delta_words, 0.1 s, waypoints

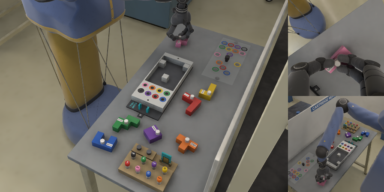R 206 1033 1384, 3 100 1, 91 -3 41, 5, tips 0 -15 157, 15 13 159, -15 13 159. Base. Camera 1916, 1 74 68, 100 -1 0

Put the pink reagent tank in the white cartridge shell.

R up 41 near 1 ccw 1 close 5t500506497i500494498m500494498 B500501500
